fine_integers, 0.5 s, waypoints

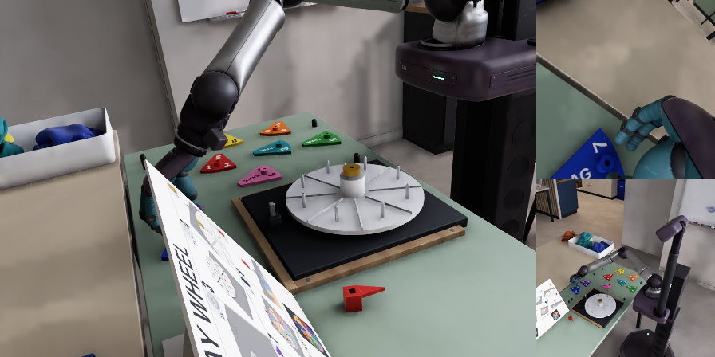R 736 123 50, 0 0 -100, 100 -1 0, 30, tips 15 24 125, 23 69 125, 6 69 125, -9 40 66, -21 39 60. Base. Camera 758 813 448, -25 -86 -45, -93 34 -12
73624,12312,5028,-22324,-22063,54,3011,1507,2425,12491,2339,6926,12522,617,6947,12520,-949,3982,6628,-2115,3903,5997,0,0,0

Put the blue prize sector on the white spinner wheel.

73537,12517,2264,-22326,-22049,45,1269,1512,3307,12429,2341,6131,12526,615,5961,12523,-959,3989,6543,-2095,3906,6009,-9,-8,1
